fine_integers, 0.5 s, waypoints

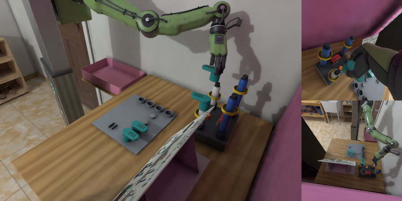R 383 -716 280, 4 -1 -100, -73 -69 -2, 35, tips 15 21 124, 23 71 125, 7 72 125, -11 43 56. Base. Camera -264 -1119 662, 47 63 -61, 80 -60 0
38278,-71577,28038,-28789,12394,-604,3512,1469,2104,12426,2313,7052,12473,664,7180,12501,-1072,4282,5578,0,0,0

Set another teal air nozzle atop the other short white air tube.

40569,-72227,27023,-28177,12228,-1786,2098,1670,4138,11969,2246,6127,12331,654,6133,12145,-1075,4284,5571,4,0,12
